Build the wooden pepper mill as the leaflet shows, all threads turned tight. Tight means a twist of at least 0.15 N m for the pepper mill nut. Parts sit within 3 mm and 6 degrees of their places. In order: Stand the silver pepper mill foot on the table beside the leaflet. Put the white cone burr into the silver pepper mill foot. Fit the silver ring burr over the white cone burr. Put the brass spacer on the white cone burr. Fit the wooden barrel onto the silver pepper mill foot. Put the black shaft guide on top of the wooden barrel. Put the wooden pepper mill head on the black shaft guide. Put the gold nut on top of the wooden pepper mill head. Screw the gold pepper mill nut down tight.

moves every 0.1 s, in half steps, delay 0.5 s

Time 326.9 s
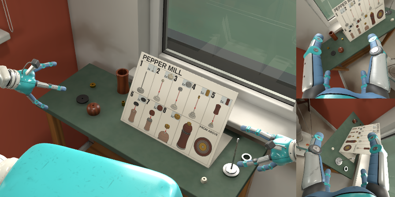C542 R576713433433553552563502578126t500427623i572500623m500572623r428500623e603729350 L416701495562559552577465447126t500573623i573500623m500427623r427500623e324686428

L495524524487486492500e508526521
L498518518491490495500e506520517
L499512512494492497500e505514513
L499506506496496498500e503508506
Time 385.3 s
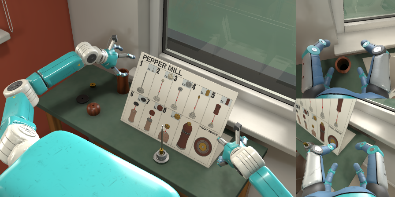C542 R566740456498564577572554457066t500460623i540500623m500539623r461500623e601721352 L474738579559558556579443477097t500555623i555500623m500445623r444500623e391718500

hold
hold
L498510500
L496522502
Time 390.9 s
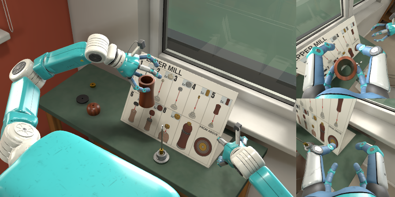C542 R566740456498564577572554457066t500460623i540500623m500539623r461500623e601721352 L506697496579560509550444434075t500543623i543500623m500455623r455500623e402699505

L508508485500504500500m500523496r523500496
hold
L498498498m500523495
Lm500524495r524500495
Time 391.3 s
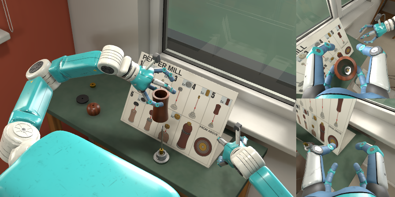C542 R566740456498564577572554457066t500460623i540500623m500539623r461500623e601721352 L516700483579561502545444431074t500543623i543500623m500455623r455500623e413701505

hold
L498504498r525500495
L497518496502500500500m500525495
L495538495r526500495
L495554495502500500500
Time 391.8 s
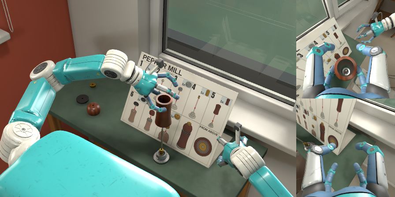C542 R566740456498564577572554457066t500460623i540500623m500539623r461500623e601721352 L517702481579561501544444430074t500543623i543500623m500455623r455500623e415701505

L496564498m500526494r526500494
L498572498r527500494
L498576498
L500576498
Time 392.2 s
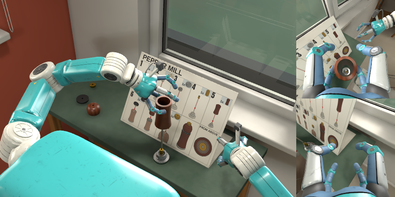C542 R566740456498564577572554457066t500460623i540500623m500539623r461500623e601721352 L516707480579561501544444429074t500543623i543500623m500455623r455500623e414704505

L500570498m500527494r528500494
L498562498
L498546498
L498532500m500528493r529500493
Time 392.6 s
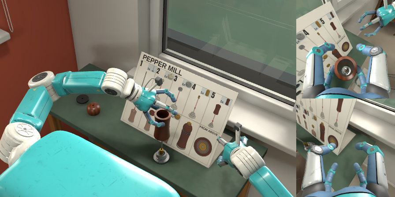C542 R566740456498564577572554457066t500460623i540500623m500539623r461500623e601721352 L516723480579561502544445429074t500543623i543500623m500455623r455500623e410714503

L498516500
hold
L500498498m500529493r530500493
hold
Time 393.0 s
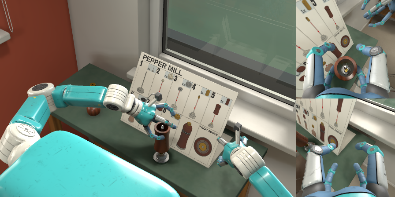C542 R566740456498564577572554457066t500460623i540500623m500539623r461500623e601721352 L516737480579561502544445429074t500543623i543500623m500455623r455500623e408723501

hold
Lr531500492
Lm500530492
L498502498
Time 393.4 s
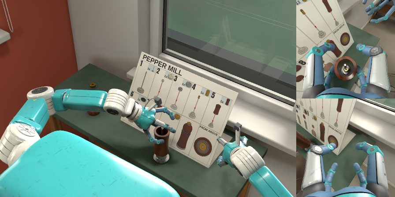C542 R566740456498564577572554457066t500460623i540500623m500539623r461500623e601721352 L516739480579561502544445429074t500543623i543500623m500455623r455500623e407725500

L498506498m500531492
L498508498r532500492
L500508498
L500508498r532500491
L498508500m500532491
L498508500r533500491
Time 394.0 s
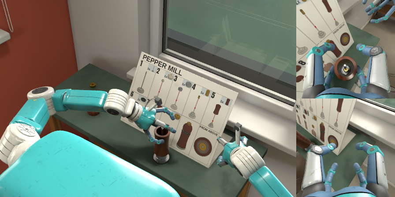C542 R566740456498564577572554457066t500460623i540500623m500539623r461500623e601721352 L516740480579561502544445429074t500543623i543500623m500455623r455500623e407725500

L498508500
L498508500m500533491
L498508500r533500490
L500508498r534500490
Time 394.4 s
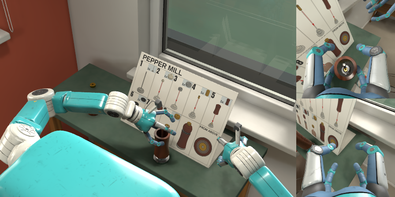C542 R566740456498564577572554457066t500460623i540500623m500539623r461500623e601721352 L516742480579561502544445429074t500543623i543500623m500455623r456500623e407727499

L500508498m500534490
L498508498
L498508498
L500506498
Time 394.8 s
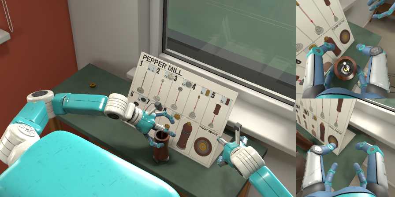C542 R566740456498564577572554457066t500460623i540500623m500539623r461500623e601721352 L516745480579561502544445429074t500543623i543500623m500455623r456500623e406728499

L500506498m500535490r535500490
L498508500
L498510500500500500500r535500489
L498496500m500535489
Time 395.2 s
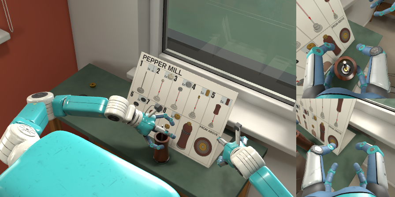C542 R566740456498564577572554457066t500460623i540500623m500539623r461500623e601721352 L516747480579561502544445429074t500543623i543500623m500455623r456500623e406730498

Lm500536489r535500489
L500498500
Lr536500489
hold
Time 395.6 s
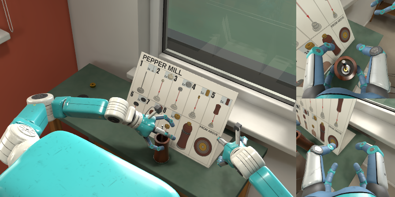C542 R566740456498564577572554457066t500460623i540500623m500539623r461500623e601721352 L516748480580560502543445429074t500543623i543500623m500456623r456500623e405730498

Lm500537489
Lt500509500i509500500m500529493r528500493
Lt500517500i517500500m500520498r520500498
Lm500518499r517500499
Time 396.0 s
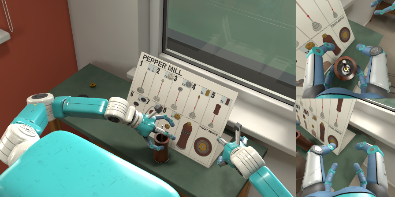C542 R566740456498564577572554457066t500460623i540500623m500539623r461500623e601721352 L516748480580561502544445429074t500543623i543500623m500455623r456500623e406730498

Lt500509500m500515500r514500500
Lm500513500r512500500
Lm500510500r509500500
Lm500507501r507500501
Lm500504501r504500501
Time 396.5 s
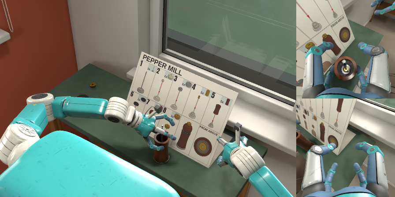C542 R566740456498564577572554457066t500460623i540500623m500539623r461500623e601721352 L516748480580561502544445429086t500554623i553500624m500455623r455500623e406730498

Lm500502501r502500501
Lm500499500r499500500
Lm500497499r497500500
Lm500495499r494500499
Lm500493499r493500499
Lm500491499r491500499
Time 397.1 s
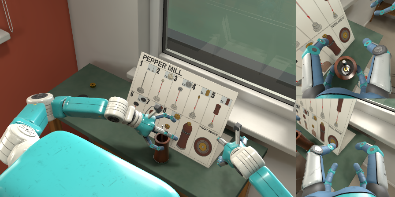C542 R566740456498564577572554457066t500460623i540500623m500539623r461500623e601721352 L516747480580561502544445429093t500560623i559500623m500454625r453500625e406730498

Lm500492499r492500499
Lm500494499
Lr497500499
hold
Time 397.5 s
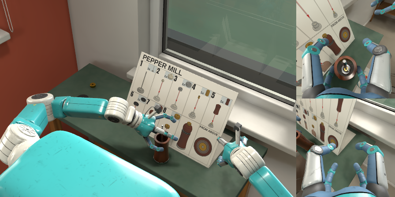C542 R566740456498564577572554457066t500460623i540500623m500539623r461500623e601721352 L516748480579561502544445429098t500560623i559500623m500449625r448500625e405730498

hold
hold
L492482499
L482466498t500494500i497500500m500503500r504500500
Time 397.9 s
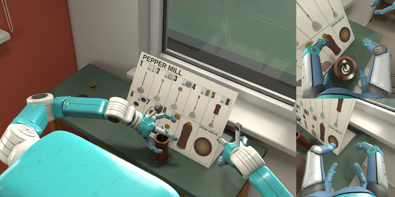C542 R566740456498564577572554457066t500460623i540500623m500539623r461500623e601721352 L516748480580561502544445429106t500560623i559500623m500441623r441500623e405730498

L464454500i496500500m500504500r505500500
L447448504500498500500t500495500i496500500m500504500r505500500
L435446522500496500500i496500500m500504500r505500500
L428446544500494500500t500499500i496500500m500504500r504500500
L428454562500494500500t500499500i496500500m500504500
L431464574500492500500t500498500
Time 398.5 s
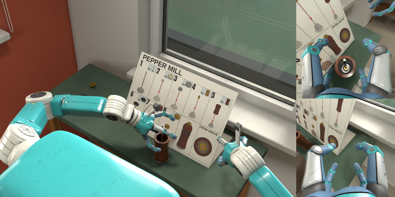C542 R566740456498564577572554457066t500460623i540500623m500539623r461500623e601721352 L513744480579561502544445429102t500557623i558500623m500442623r442500623e402727499

L432474580500490500500i495500500m500505500r506500500
L432482580500490500500i499500500m500501500r501500500
L432490580500488500500t500497500i494500500m500506500r506500500
L430498580500486500500t500499500i501500500m500499500r498500500e441460469
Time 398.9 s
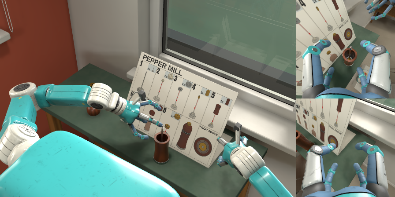C542 R566740456498564577572554457066t500460623i540500623m500539623r461500623e601721352 L499732487579561505546445430094t500554623i553500623m500447623r448500623e386716499

L430504580500486500500i502500500
L430510578500484498500
L428516578500482498500
L428522576500480498500
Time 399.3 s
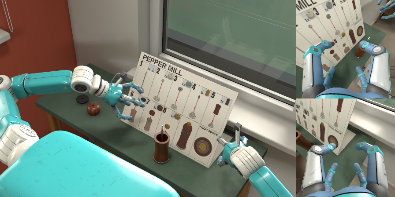C542 R566740456498564577572554457066t500460623i540500623m500539623r461500623e601721352 L484728505579561510551445434089t500552623i550500623m500450623r451500623e369707493

L429524574502478498500
L431528574502478498500
L431532572500478498500
L431538572500476498500
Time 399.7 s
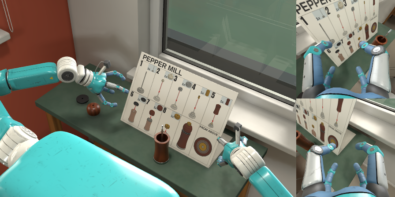C542 R566740456498564577572554457066t500460623i540500623m500539623r461500623e601721352 L469730523578560519558444441088t500551623i551500623m500450623r449500623e359701486

L433542570500476498500
L437546569500476498500
L442554565502476496500
L449560558502478496500
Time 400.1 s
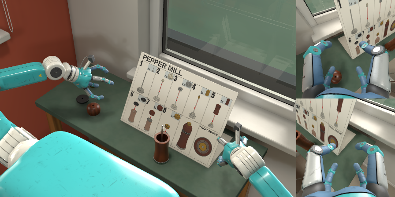C542 R566740456498564577572554457066t500460623i540500623m500539623r461500623e601721352 L453736540574559532566444450088t500551623i551500623m500449623r449500623e353700481

L462562544500482498500
L477558527500488500500
L488544515500492500500
L493530505
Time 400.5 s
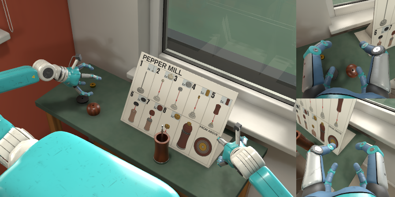C542 R566740456498564577572554457066t500460623i540500623m500539623r461500623e601721352 L439746556569557545573442463088t500551623i551500623m500449623r449500623e352705480

L498512500
hold
hold
hold
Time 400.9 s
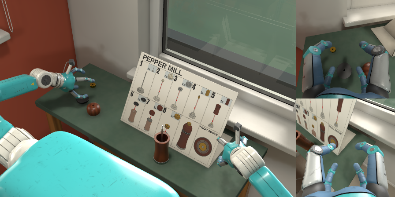C542 R566740456498564577572554457066t500460623i540500623m500539623r461500623e601721352 L432759565564556553576441471088t500551623i551500623m500449623r449500623e354713481

hold
L500498500
L500502498
L500506498
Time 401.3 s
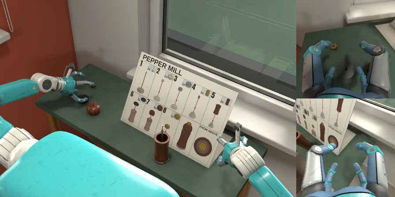C542 R566740456498564577572554457066t500460623i540500623m500539623r461500623e601721352 L431762565563556554576441472088t500551623i551500623m500449623r449500623e355714481

L500508498
L500508500
L500510500
L500510498
L500508498
L500508498
